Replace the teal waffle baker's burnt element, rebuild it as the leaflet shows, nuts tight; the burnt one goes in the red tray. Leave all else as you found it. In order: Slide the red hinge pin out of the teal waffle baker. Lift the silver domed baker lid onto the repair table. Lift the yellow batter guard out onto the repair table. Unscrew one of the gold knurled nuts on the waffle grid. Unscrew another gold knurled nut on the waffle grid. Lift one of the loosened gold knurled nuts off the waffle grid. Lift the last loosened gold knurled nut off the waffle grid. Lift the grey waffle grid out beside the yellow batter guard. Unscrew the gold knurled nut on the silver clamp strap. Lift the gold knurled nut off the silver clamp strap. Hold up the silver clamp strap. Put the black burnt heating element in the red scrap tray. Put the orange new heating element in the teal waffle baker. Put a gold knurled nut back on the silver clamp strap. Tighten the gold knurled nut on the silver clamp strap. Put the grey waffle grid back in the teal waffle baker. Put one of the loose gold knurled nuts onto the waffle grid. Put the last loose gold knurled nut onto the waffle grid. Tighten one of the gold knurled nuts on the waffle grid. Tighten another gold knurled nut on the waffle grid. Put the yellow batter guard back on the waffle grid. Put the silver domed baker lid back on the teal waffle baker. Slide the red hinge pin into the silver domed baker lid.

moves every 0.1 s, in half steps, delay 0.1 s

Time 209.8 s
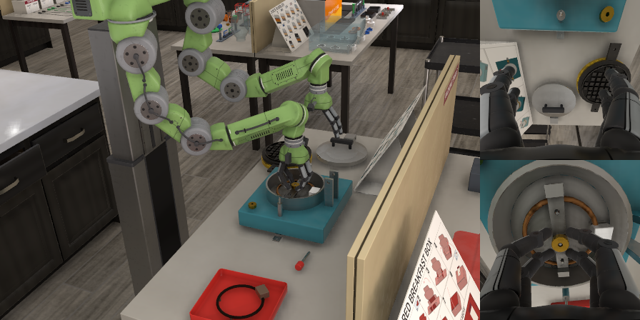C528 R534743656500600500586500449022t518481647i518518646m482518646r482481646e458690648 L560720707500600500410500544126t518574646i518426647m482426646r482574646e489681727

Ri500501500m500501500
R497492499t500494500i500503500m500504500r500495500 L498500505t500493500i500506500m500506500r500494500
R498480501t500489500i500509500m500510500r500490500 L495504516t500488500i500511500m500512500r500488500
R497464504500496500500t500488500i500511500m500511500r500489500 L493514535t500488500i500512500m500512500r500488500
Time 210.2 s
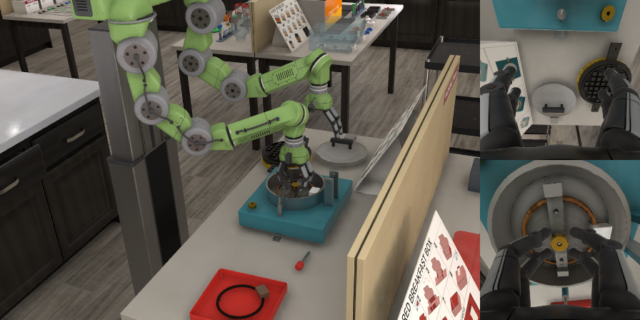C528 R535742655500600500586500449030t518477647i518523647m482523647r482477647e458690648 L560721708500600500410500544125t518570647i518430647m482430647r482570647e489681727

R495450507500490500500 L493524557t500491500i500511500m500511500r500489500
R491450518500474500500m500504500 L491534576t500494500i500511500m500512500r500488500
R490466534500454500500 L491538589t500495500i500511500m500512500r500488500
R487486549501432502500 L489540595t500495500i500511500m500512500r500488500
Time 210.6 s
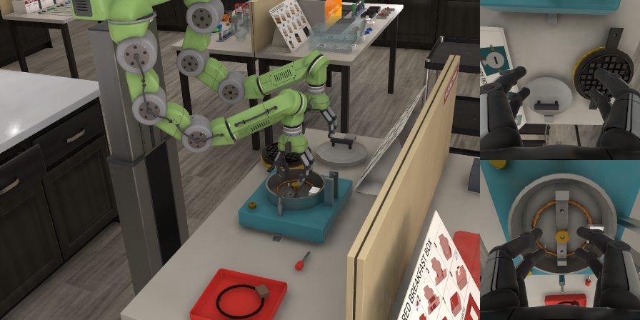C528 R534733658501600500592499461050t518467647i518533647m482532647r482468647e458688649 L559727721500600500410500544098t518558647i518444647m482445647r482555647e486683730

R484496562501412502500e496484520 L490542597t500494500i500511500m500512500r500488500
R483500569500400500500 L489542595t500492500i500511500m500512500r500488500
R480504572500396500500 L488542593t500491500i500511500m500512500r500488500
R480504572500396500500 L484542593t500491500i500511500m500505500r500495500
